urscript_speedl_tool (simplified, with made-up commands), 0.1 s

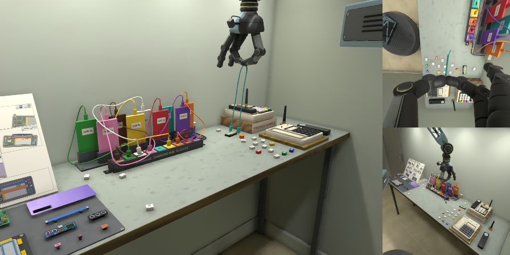R 193 73 1026, -1 100 5, -64 -4 77, 0, tips 0 -11 158, 30 95 176, 0 7 161, -30 94 176. Base. Camera 1231, 0 29 96, 100 0 0

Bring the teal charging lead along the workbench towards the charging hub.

speedl(in_tool([0.236, 0.063, 0.049, -0.05, 0.02, 0.05]), a=5)
rq_move(255)
set_thumb([0.000, 0.000, 0.000])
set_index([0.000, 0.000, 0.000])
set_middle([0.000, -0.010, -0.010])
set_ring([0.000, 0.000, 0.000])
set_base([0.000, 0.000, 0.00])
